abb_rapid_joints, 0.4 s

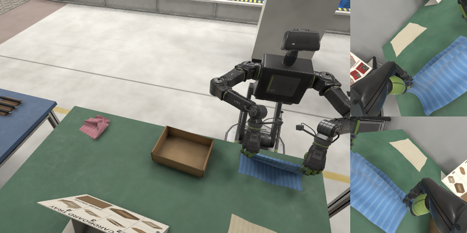R joints 100 31 -85 80 71 -76 47, 618 -141 87, -3 0 -100, 100 6 -3, 0, tips 12 42 121, 21 44 123, 3 49 126, -12 42 119, -28 49 109. L joints 90 23 -69 72 62 -81 36, 635 95 87, -2 0 -100, -98 19 2, 0, tips 15 -46 124, 22 -55 127, 4 -51 126, -13 -47 122, -28 -49 109. Torso joints 242. Base. Camera 1296 -306 1014, -65 -21 -73, -29 96 -2
T_ROB_R: MoveAbsJ [99.8,31.3,-85.5,80.2,71.0,-76.3,47.0], vmax, fine, tool0;
T_ROB_R: g_MoveTo 0.0;
T_ROB_R: Set_thumb [11.6,41.6,121.3];
T_ROB_R: Set_index [20.7,44.1,123.5];
T_ROB_R: Set_middle [3.0,48.8,126.4];
T_ROB_R: Set_ring [-11.7,42.2,118.9];
T_ROB_R: Set_little [-27.6,49.1,109.2];
T_ROB_L: MoveAbsJ [90.2,22.5,-69.1,72.5,62.2,-80.9,35.7], vmax, fine, tool0;
T_ROB_L: g_MoveTo 0.0;
T_ROB_L: Set_thumb [14.8,-46.0,123.9];
T_ROB_L: Set_index [22.3,-55.0,127.0];
T_ROB_L: Set_middle [4.0,-51.1,125.5];
T_ROB_L: Set_ring [-12.7,-46.9,121.8];
T_ROB_L: Set_little [-28.1,-48.5,108.7];
Set_torso [241.5];
Set_base [0.0,0.0,0.0];

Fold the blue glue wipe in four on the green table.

T_ROB_R: MoveAbsJ [97.1,24.7,-85.4,64.8,75.4,-77.3,38.0], vmax, fine, tool0;
T_ROB_R: Set_thumb [20.3,73.3,102.7];
T_ROB_R: Set_index [17.9,25.6,113.1];
T_ROB_R: Set_middle [5.4,35.1,118.4];
T_ROB_R: Set_ring [-11.7,42.8,119.0];
T_ROB_R: Set_little [-27.7,49.0,109.3];
T_ROB_L: MoveAbsJ [90.2,14.2,-69.7,53.6,65.2,-80.5,25.3], vmax, fine, tool0;
T_ROB_L: g_MoveTo 0.3;
T_ROB_L: Set_thumb [21.1,-85.7,98.7];
T_ROB_L: Set_index [18.3,-25.8,112.6];
T_ROB_L: Set_middle [4.6,-38.9,118.4];
T_ROB_L: Set_ring [-12.7,-47.3,121.8];
T_ROB_L: Set_little [-27.9,-48.4,108.7];
Set_base [0.0,0.1,0.0];
